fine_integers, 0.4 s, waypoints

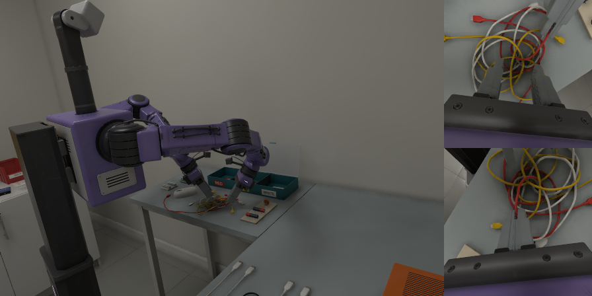R 488 -119 43, -47 37 -80, 62 79 0, 3. L 437 -39 71, 38 -24 -89, -49 -87 2, 44. Base. Camera -226 -1012 573, 59 76 -26, 76 -64 -12
48849,-11883,4278,-8204,-23834,-2718,261,43666,-3937,7094,28329,-7412,6619,4431,0,0,0

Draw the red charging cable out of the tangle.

48837,-11867,4286,-8205,-23832,-2722,0,44304,-4262,7046,27917,-8825,6743,4431,7,0,2
